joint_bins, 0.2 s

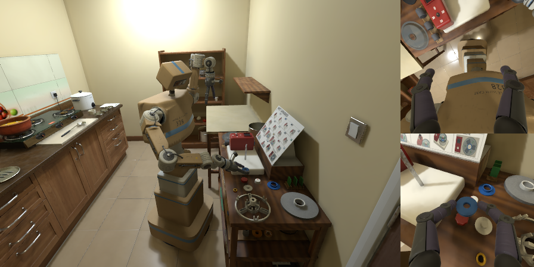R joints 58 37 -74 86 -19 -10 156, 573 -115 114, 62 62 -49, 71 -71 0, 40, tips 0 -29 146, 0 27 147. L joints 170 -3 -120 85 -68 81 -98, 272 78 480, 0 0 -100, 0 -100 0, 126, tips 0 75 146, 0 -74 147. Torso joints 477. Base. Camera 732 -1087 822, -38 82 -43, 91 41 -4

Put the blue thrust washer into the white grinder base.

134 124 130 134 118 127 131 49 128 128 128 128 128 128 128 128 128 128 128 128 128 255 128 128 128 128 128 128 128 128 128 128
